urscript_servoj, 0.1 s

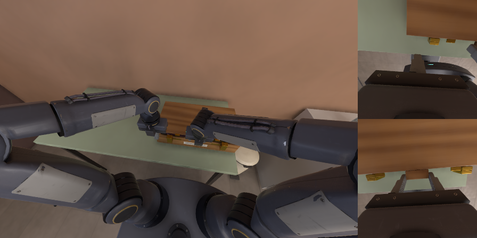R joints -53 17 -10 122 -31 47 64, 339 -33 131, 27 0 -96, 0 -100 0, 60. L joints -45 2 -22 122 -19 65 32, 309 157 162, 0 0 -100, 0 -100 0, 0. Torso joints 424. Base. Camera 46 11 651, 61 9 -78, 15 -99 0
servoj([-0.9164, 0.3049, -0.1698, 2.1357, -0.5488, 0.8158, 1.1087]) # right
rq_move(116) # right
servoj([-0.7795, 0.0322, -0.3825, 2.1310, -0.3402, 1.1398, 0.5591]) # left
rq_move(255) # left
set_torso([0.424])
set_base([0.000, 0.000, 0.0000])

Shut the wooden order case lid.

servoj([-0.9174, 0.3141, -0.1693, 2.1326, -0.5490, 0.8138, 1.1120]) # right
rq_move(125) # right
set_base([0.000, 0.000, 0.0001])
